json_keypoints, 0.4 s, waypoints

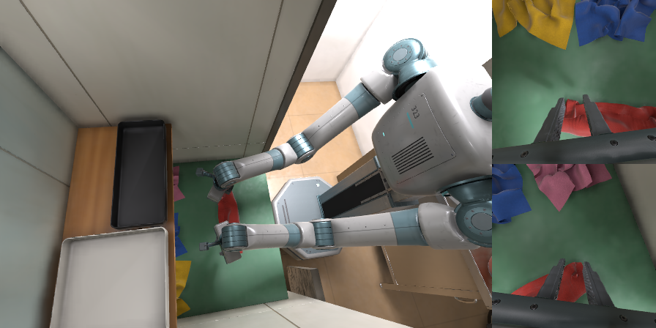R 669 -32 860, 12 -4 -99, -53 -85 -3, 38. L 669 178 862, 13 0 -99, 26 -96 4, 38. Base. Camera 696 257 1850, -16 -38 -91, -98 13 12
{"right": {"points": [654.3, -26.4, 979.3, 684.4, -7.0, 861.2, 653.8, -56.3, 859.6]}, "left": {"points": [652.7, 178.3, 980.5, 676.2, 150.2, 862.6, 661.0, 206.0, 860.5]}, "base": [0.0, 0.0, 0.000]}

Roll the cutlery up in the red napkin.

{"right": {"points": [645.7, -32.0, 990.1, 683.5, -12.1, 873.0, 637.8, -61.0, 869.2]}, "left": {"points": [644.6, 183.4, 990.9, 676.5, 154.8, 873.9, 643.7, 213.0, 869.9]}}
